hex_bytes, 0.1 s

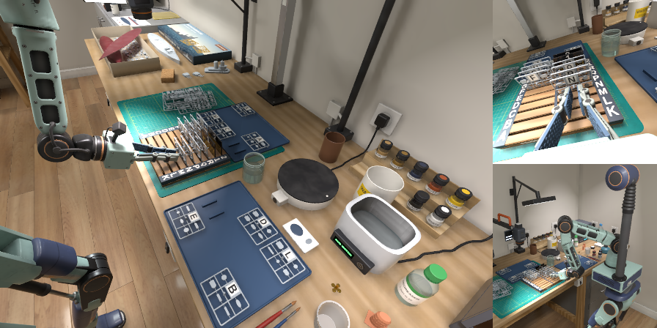R -205 504 569, 76 46 46, 52 0 -85, 14. Base. Camera 1338, 4 68 73, 100 -6 0

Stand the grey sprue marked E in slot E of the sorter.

80F83E7E57F177E800E60800800800
